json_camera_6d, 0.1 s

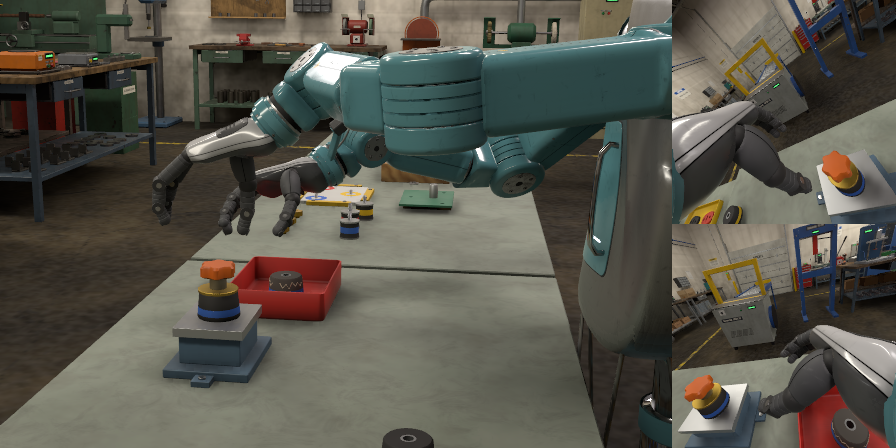R -120 1 1353, -34 76 -55, -90 -10 42, 72, tips 15 3 124, 21 90 126, 4 90 125. L -160 -7 1148, -21 93 30, 97 17 16, 80, tips 16 1 125, 21 -95 126, 4 -94 125. Base. Camera 459, 1 -97 -23
{"right": {"position": [-0.120, 0.001, 1.353], "rotation": [-0.263, -0.645, -0.718, -0.901, -0.102, 0.421], "gripper": 0.072, "thumb": [0.015, 0.003, 0.124], "index": [0.021, 0.090, 0.126], "middle": [0.004, 0.090, 0.125]}, "left": {"position": [-0.160, -0.007, 1.148], "rotation": [-0.098, -0.330, 0.939, 0.973, 0.168, 0.161], "gripper": 0.080, "thumb": [0.016, 0.001, 0.125], "index": [0.021, -0.095, 0.126], "middle": [0.004, -0.094, 0.125]}, "base": [0.000, 0.000, 0.000]}

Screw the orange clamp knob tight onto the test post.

{"right": {"position": [-0.120, 0.001, 1.353], "rotation": [-0.263, -0.645, -0.718, -0.901, -0.102, 0.422], "gripper": 0.072, "thumb": [0.015, 0.004, 0.124], "index": [0.021, 0.091, 0.125], "middle": [0.004, 0.091, 0.125]}, "left": {"position": [-0.164, -0.014, 1.117], "rotation": [-0.078, -0.399, 0.914, 0.936, 0.287, 0.205], "gripper": 0.081, "thumb": [0.015, 0.001, 0.125], "index": [0.021, -0.095, 0.126], "middle": [0.004, -0.094, 0.125]}, "base": [0.000, 0.000, 0.000]}
